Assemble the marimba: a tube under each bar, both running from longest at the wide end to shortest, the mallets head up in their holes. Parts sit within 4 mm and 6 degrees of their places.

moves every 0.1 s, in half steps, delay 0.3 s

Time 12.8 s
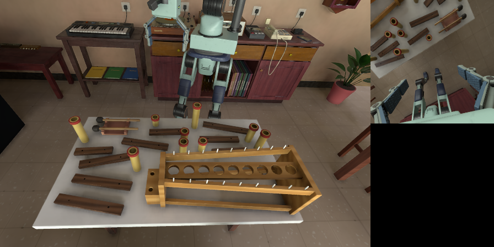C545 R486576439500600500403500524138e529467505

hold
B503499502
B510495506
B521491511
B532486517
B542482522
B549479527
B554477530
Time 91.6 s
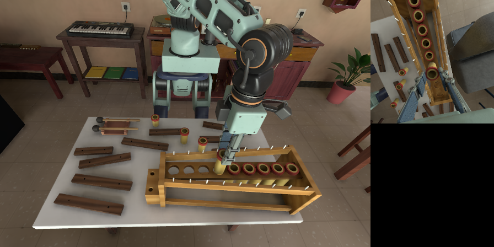C545 R534598323500600500504500400038e481505390

R498552498e497524488
R500540500e499518490
R500526500
R500516500
R500506500
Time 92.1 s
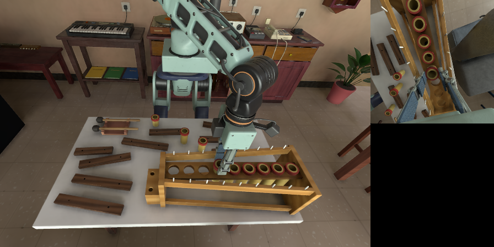C545 R533610323500600500504500400038e480511387

hold
hold
R500500500500500500510
R500500500500500500506
hold
hold
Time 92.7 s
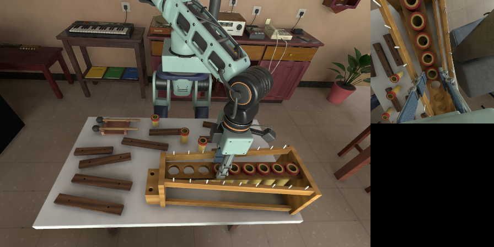C545 R533615323500600500504500400038e480513386

R500494500
R500482500
R500462500
R500442500
R498436504500500500515
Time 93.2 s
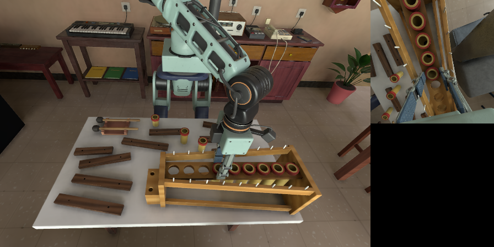C545 R533615323500600500504500400045e480513386

R497438510
R487456527e482470526
R477480550e467468535
R467500571e460462544
R462514586e457458552
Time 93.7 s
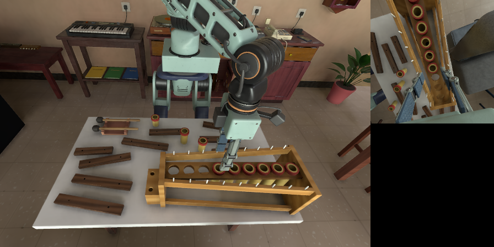C545 R533601324500600499504499400058e480505390

R460526590e459464552
R460534588e462470548
R460538586e468474545
R460540588502502500500e472476543
R462544586e478480538
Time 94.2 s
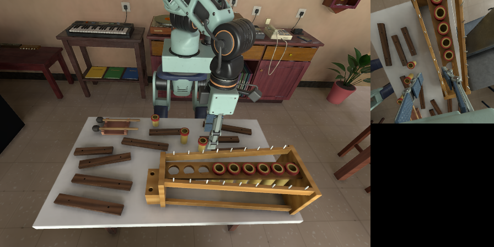C545 R524601344500600499504499400060e470495403

R464548584e481484534
R465552578
R468552569
R475550555502500500500
R485544534
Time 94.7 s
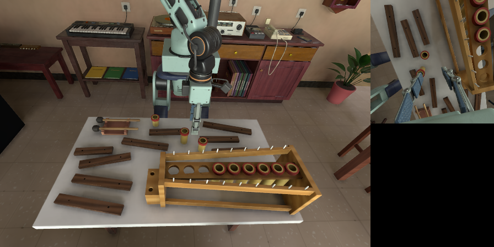C545 R514613367500600499503499400060e463489415

R492538519
R497526510
R498514504
hold
R500502498
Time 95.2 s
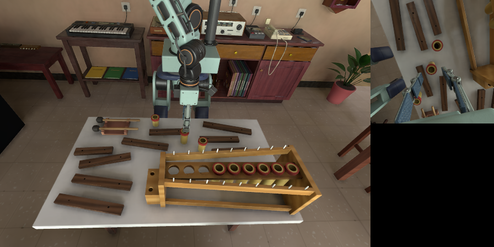C545 R508625379500600499503499400060e462489415

hold
hold
hold
R498510500
R498520500
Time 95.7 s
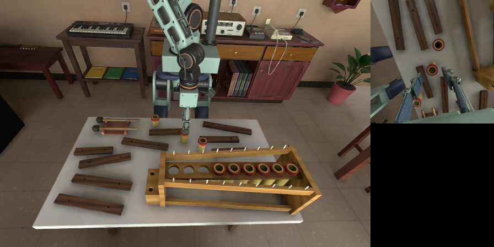C545 R508628380500600500503500400060e462490413

R500530500
R500534500e498524474
R500528500
R500518500500500500470
R500508500
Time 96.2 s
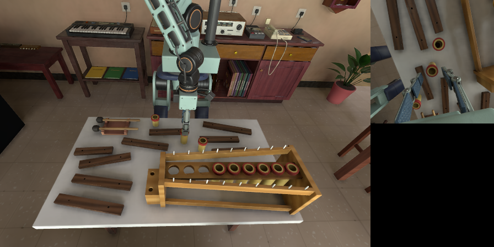C545 R508632380500600500503500400060e463492410

R500504500
hold
hold
hold
hold
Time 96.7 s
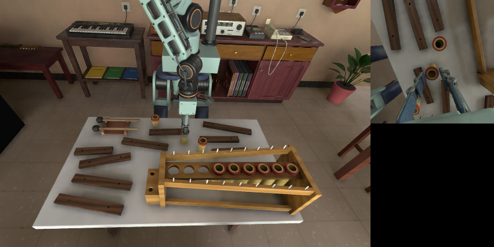C545 R508636380500600500503500400039e462496407

R500488500
R500472500
R500444500
R500420500e494456559
R502404496e493454569
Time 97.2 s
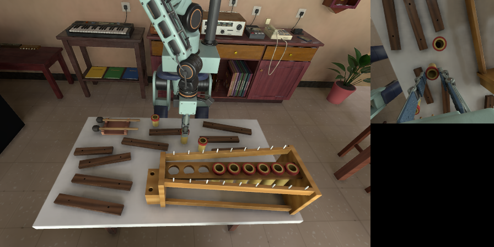C545 R508635380500600500503500400039e462495408

R503400486e494460567
R509406463e498476544
R515416442e499492514
R519428424e503506486
R520436412e507514467
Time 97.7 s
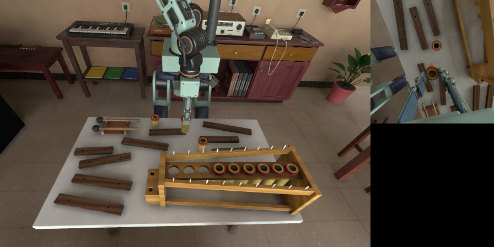C545 R508614378500600499503499400039e462484423

R523448405e512522455
R523456403e517528446
R525460401e523530442
R525464399e528534439
R527472401e532538437
